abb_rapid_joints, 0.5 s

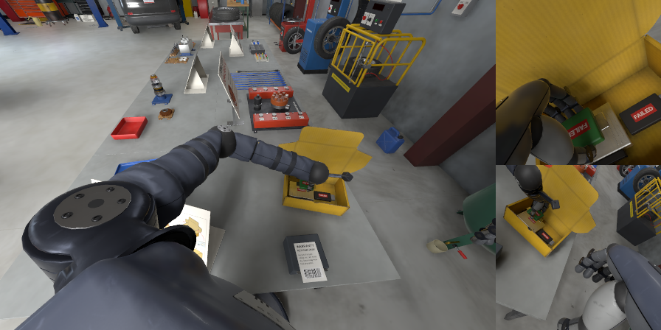R joints 75 85 -54 132 94 -70 13, 406 -273 1184, 0 0 -100, 82 58 0, 67, tips 15 6 124, 21 88 126, 4 88 125, -13 89 122, -28 90 109. L joints 70 21 -97 84 34 -74 103, 607 70 896, 3 -8 -100, -91 -41 1, 44, tips 15 -16 124, 21 -76 125, 4 -76 125, -13 -76 122, -27 -72 109. Torso joints 791. Base. Head 36 49. Camera 114 44 1499, 53 38 -75, 58 -81 0
T_ROB_R: MoveAbsJ [74.6,85.1,-54.3,131.9,94.4,-69.9,13.3], vmax, fine, tool0;
T_ROB_R: g_MoveTo 67.1;
T_ROB_R: Set_thumb [14.6,5.9,124.3];
T_ROB_R: Set_index [21.2,87.9,125.6];
T_ROB_R: Set_middle [4.2,88.0,124.9];
T_ROB_R: Set_ring [-12.8,88.6,121.7];
T_ROB_R: Set_little [-27.8,90.5,108.7];
T_ROB_L: MoveAbsJ [69.8,20.7,-96.9,83.7,34.0,-74.2,103.2], vmax, fine, tool0;
T_ROB_L: g_MoveTo 44.4;
T_ROB_L: Set_thumb [15.1,-16.3,124.5];
T_ROB_L: Set_index [21.2,-75.6,125.3];
T_ROB_L: Set_middle [4.1,-75.8,125.2];
T_ROB_L: Set_ring [-12.6,-75.8,121.6];
T_ROB_L: Set_little [-27.2,-71.9,109.0];
Set_torso [790.7];
Set_base [0.0,0.0,0.0];
Set_head [35.6,49.0];

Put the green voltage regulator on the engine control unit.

T_ROB_R: MoveAbsJ [74.6,85.1,-54.3,131.9,94.5,-69.9,13.3], vmax, fine, tool0;
T_ROB_R: Set_thumb [14.7,5.7,124.3];
T_ROB_R: Set_index [21.2,88.1,125.6];
T_ROB_R: Set_middle [4.3,88.2,124.9];
T_ROB_R: Set_ring [-12.8,88.8,121.7];
T_ROB_R: Set_little [-27.7,90.7,109.2];
T_ROB_L: MoveAbsJ [64.8,17.6,-99.1,75.4,29.6,-67.8,105.0], vmax, fine, tool0;
T_ROB_L: g_MoveTo 29.7;
T_ROB_L: Set_thumb [15.1,-23.3,124.5];
T_ROB_L: Set_index [21.2,-71.6,125.2];
T_ROB_L: Set_middle [4.1,-73.8,125.2];
T_ROB_L: Set_ring [-12.6,-74.8,121.6];
T_ROB_L: Set_little [-27.2,-71.7,109.0];
Set_head [35.5,49.0];
